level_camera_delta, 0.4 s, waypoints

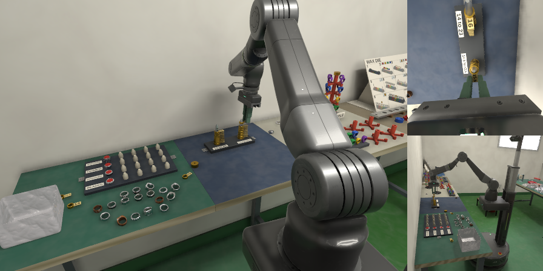R 176 453 1005, -8 100 -3, -39 0 92, 13. Base. Camera 1358, -2 47 88, 100 3 0

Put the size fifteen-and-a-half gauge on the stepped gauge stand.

R500511500500500500511 B500500500
